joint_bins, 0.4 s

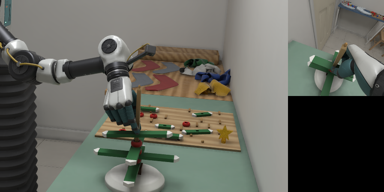R joints 47 31 59 -11 -82 91, 575 -611 154, 39 -5 -92, -20 -98 -3, 3, tips 15 33 124, 16 57 125, 6 45 63, -10 43 56, -22 41 51. Torso joints 304. Base. Camera 538 -1584 513, 5 96 -27, 100 -4 5

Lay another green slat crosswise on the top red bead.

127 127 124 127 133 130 0 128 128 128 128 128 128 128 128 129 128 128 128 128 128 128 128 128 128 128
